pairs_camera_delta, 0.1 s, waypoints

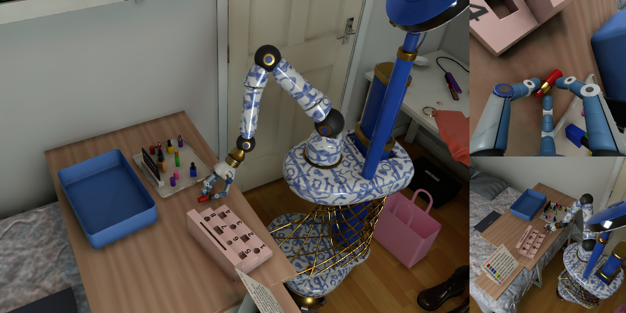R -101 145 1726, -57 78 25, -78 -61 14, 30, tips 0 -22 147, 20 12 147, -20 12 147. Base. Camera 1326, 2 -72 -69

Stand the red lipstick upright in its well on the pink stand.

position x=-6 y=+8 z=+3 rotation rx=+0.0 ry=+0.0 rz=+0.1 grip=-1 thumb thumb_x=+0 thumb_y=+1 thumb_z=+0 index index_x=+0 index_y=+0 index_z=-1 middle middle_x=+0 middle_y=+1 middle_z=+0 | base forward=+0 left=+0 turn_left=+0.0
